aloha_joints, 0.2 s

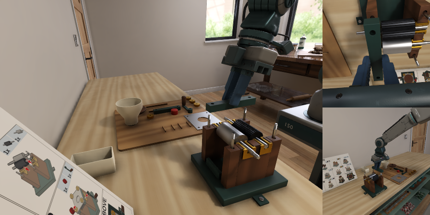R joints 26 12 36 111 -15 41 20, 550 40 188, 32 -1 -95, 3 100 0, 19. Torso joints 491. Base. Camera 824 374 342, -25 -89 -39, -95 30 -6
[0.454, 0.204, 0.627, 1.946, -0.266, 0.722, 0.345, 0.18, 0.491, 0.000, 0.000, 0.000]

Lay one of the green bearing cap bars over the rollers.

[0.438, 0.231, 0.614, 1.945, -0.295, 0.698, 0.368, 0.09, 0.491, 0.000, 0.000, 0.000]
